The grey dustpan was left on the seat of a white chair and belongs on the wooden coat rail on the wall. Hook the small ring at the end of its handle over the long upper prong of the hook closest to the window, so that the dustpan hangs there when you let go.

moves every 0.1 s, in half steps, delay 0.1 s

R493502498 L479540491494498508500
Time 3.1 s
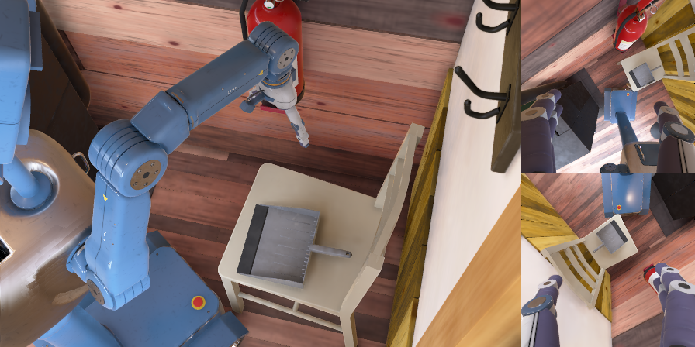C563 R487787423500600499436501577126t500425646i512574647m488574647e416722373 L414742510510599507563499423126t500575646i512426647m488426647e347726461

R490498509 L471560499e581552522
R490514511e575542496 L473566500490496511500e580562516
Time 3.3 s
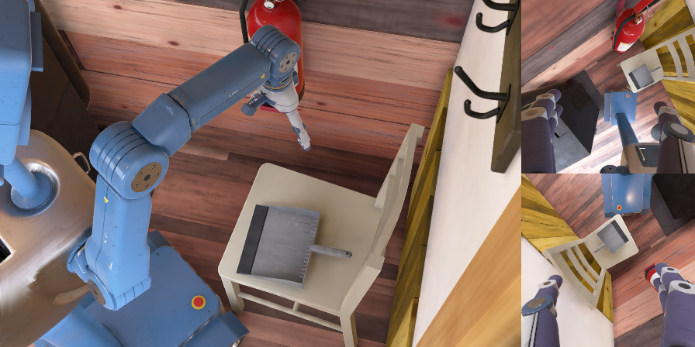C563 R487787423500600499435501576126t500425646i512574647m488574647e417722372 L413744510507600506565500424126t500575646i512426647m488426647e347725460

R490532509e575558494 L477574497e579576514
R489544505e575566494 L478588493e577582510
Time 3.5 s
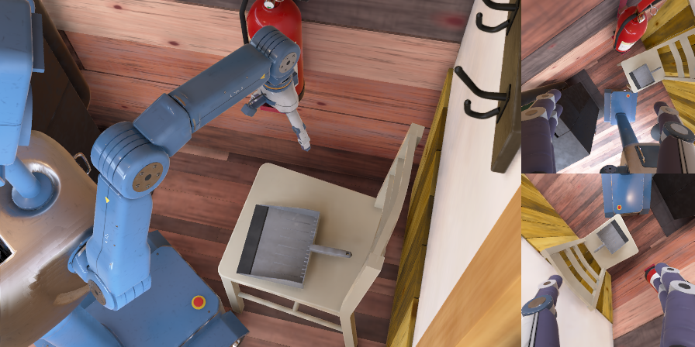C563 R487790424500600499435501576126t500425646i512574647m488574647e417723373 L413746511508600506565500424126t500575646i512426647m488426647e347726460

R492550502e575566494 L481592490e574578507
R492546502e575564494 L481584490494498508500e576578508
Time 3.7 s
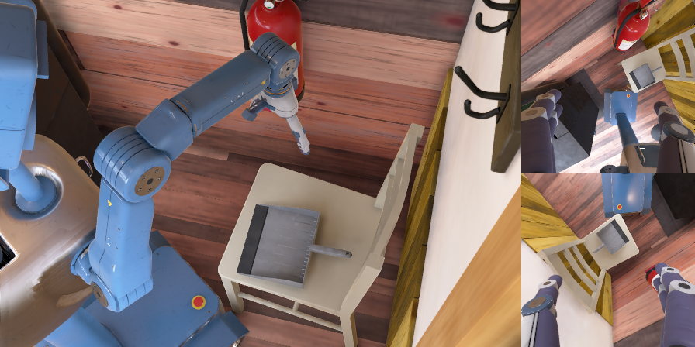C563 R487795424500600499435501576126t500425646i512574647m488574647e417727373 L413752510507600506565500424126t500575646i512426647m488426647e346730460

R491540504e575566494 L480576495e579580512
R489538507e573566495 L481574496e581582513
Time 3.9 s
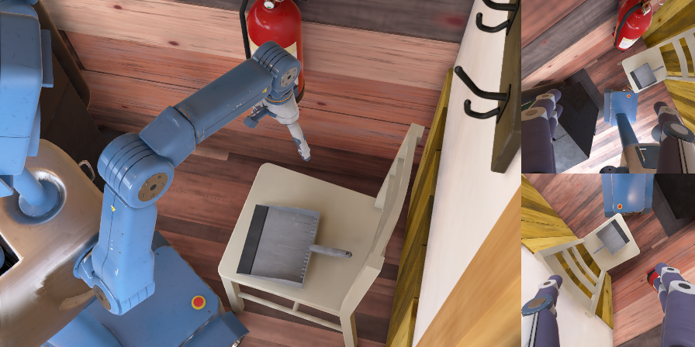C563 R487800423500600499435501576126t500425646i512574647m488574647e417732373 L413757510507600506565500424126t500575646i512426647m488426647e345734459

R491536506e573564495 L481570496e582584515
R493536504e572564493 L483568496e582584515
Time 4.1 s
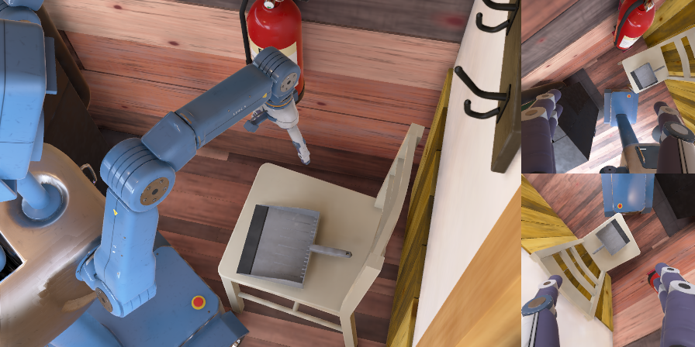C563 R486804424500600499435501576126t500425646i512574647m488574647e417736373 L413762510507600506565500424126t500575646i512426647m488426647e345739459

R493532504e572564493 L482562494e585586519
R491518504e570556493 L482550494e590582522
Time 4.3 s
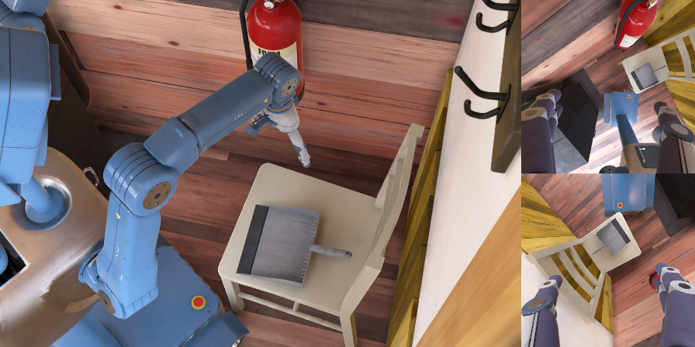C563 R487808424500600499435501576126t500425646i512574647m488574647e417741372 L413766510507600506565500424126t500575646i512426647m488426647e346743459

R491504504 Le585564519
hold
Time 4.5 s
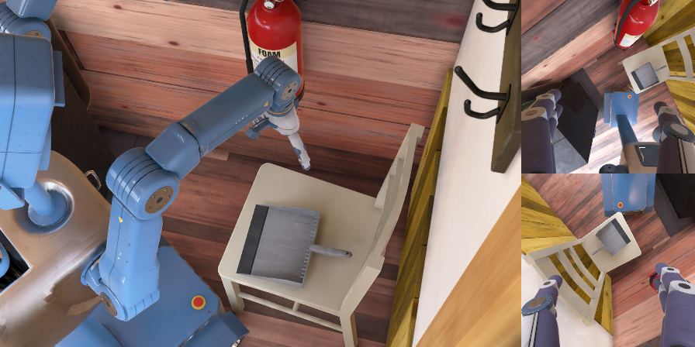C563 R487810424500600499435501576126t500425646i512574647m488574647e417744372 L413767510506600505565500424126t500575646i512426647m488426647e347748460

hold
hold
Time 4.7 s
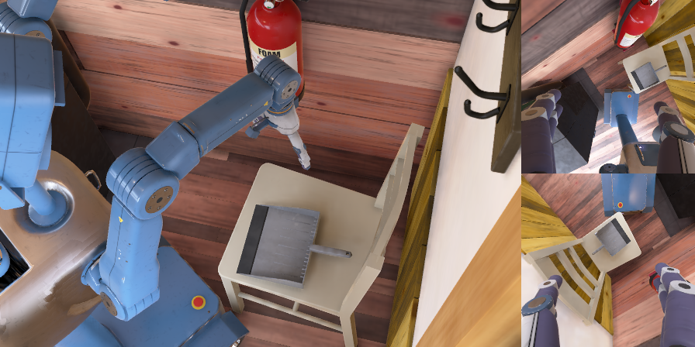C563 R487809424500600499435501576126t500425646i512574647m488574647e417745372 L413767510507600505565500424126t500575646i512426647m488426647e347748460

R493502504t500501500i500499500m500499500
R494520508502500500500t500512500i500488500m500488500
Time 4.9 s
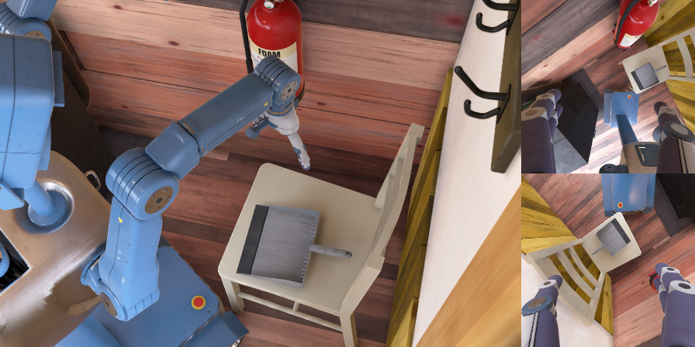C563 R487809424500600499435501576126t500425646i512574647m488574647e417744372 L413767510507600506565500424126t500575646i512426647m488426647e347748460

R497540513506502501500
R500562518509504502500t500511499i500489499m500489499
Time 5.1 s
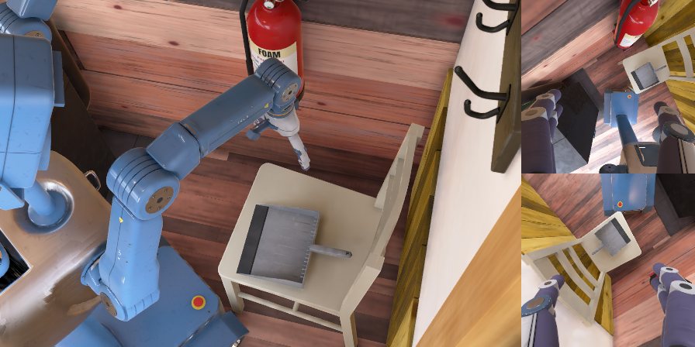C563 R487812424500600500436500577118t500432646i512567647m488567647e417745372 L413767510507600506565500424126t500575646i512426647m488426647e347748460

R503580520511506503500t500507499i500490499m500490499
R505598521513506503500t500506500i500489500m500489500
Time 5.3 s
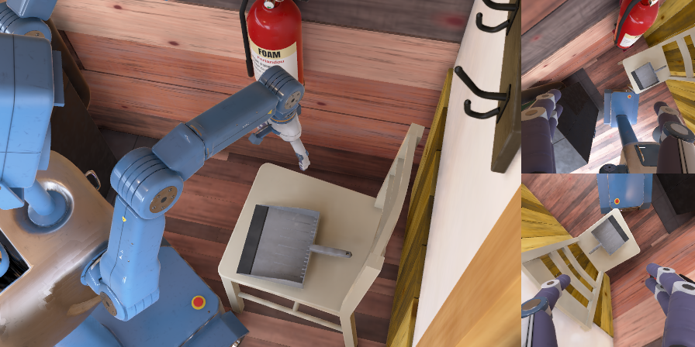C563 R488820426499600503437497578105t500438646i512560647m488560647e419745373 L413767510507600505565500424126t500575646i512426647m488426647e347748460

R504610526515508503500t500506500i500488500m500488500
R503618528517508502500t500506500i500488500m500487500
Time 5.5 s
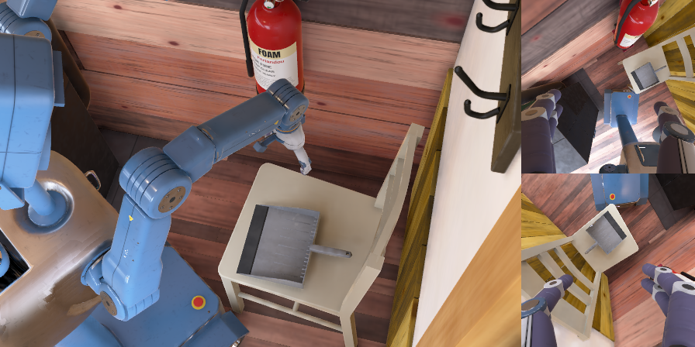C563 R489831428498600508440492579095t500442646i512554647m488554647e422747374 L413767510507600506565500424126t500575646i512426647m488426647e347748460

R503618528517508502500t500507500i500488500m500488500
R503618528517508502500t500508500i500488500m500488500
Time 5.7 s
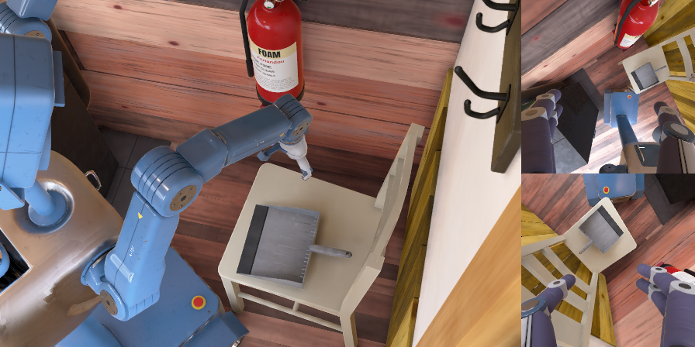C563 R490843431497599514443487581084t500445646i512547646m488546647e426749375 L413767510507600506565500424126t500575646i512426647m488426647e347748460

R502620526516510500500t500509500i500488500m500489500
R502620524516510500500t500509500i500495500m500495500
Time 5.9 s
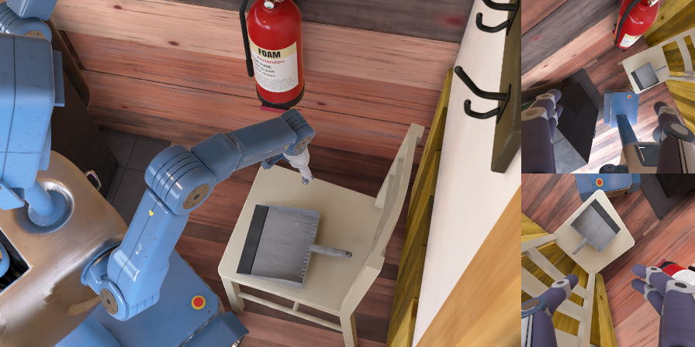C563 R491856433497598519446482582073t500450646i512540647m488539647e432753378 L413767510507600506565500424126t500575646i512426647m488426647e347748460

R501620522516510500500t500509500i500495500m500495500
R503620520516512498500t500509500
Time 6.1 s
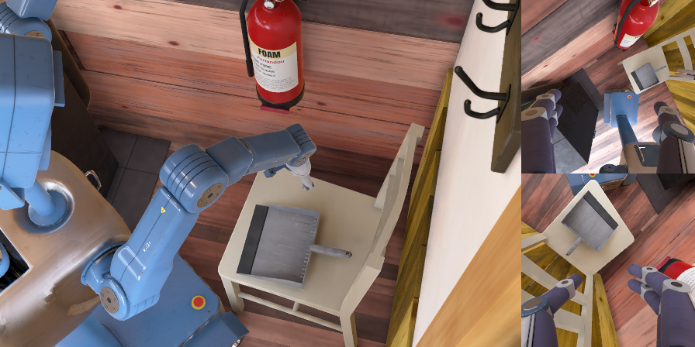C563 R492868435497597524449478583063t500455646i512536647m488536647e437757380 L413767510507600506565500424126t500575646i512426647m488426647e347748460

R504620516516514496500t500501500i500499500m500499500
R503604514512512497500t500508499i500492499m500492499
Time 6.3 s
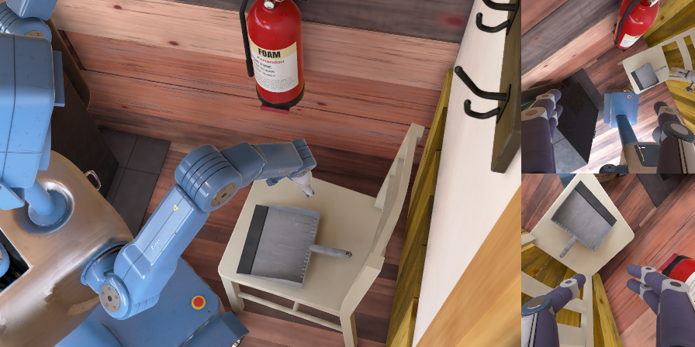C563 R494881437499596529453474584056t500460646i512534647m488534647e443763383 L413767510507600506565500424126t500575646i512426647m488426647e347748460

R501586512510510498500t500505500i500499500m500499500
R498548511
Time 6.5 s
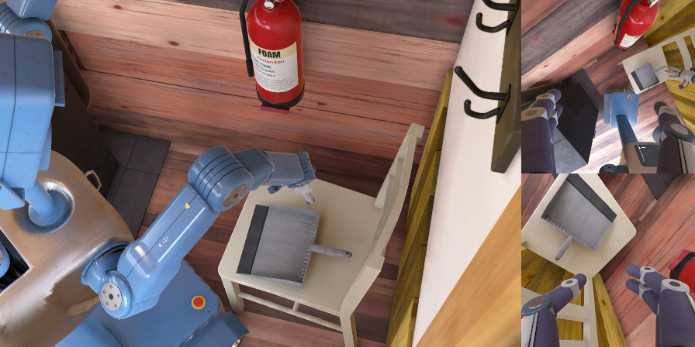C563 R495894438502594533457471585049t500464645i512530646m488530646e449772387 L413767510507600506565500424126t500575646i512426647m488426647e347748460

R494516508
hold
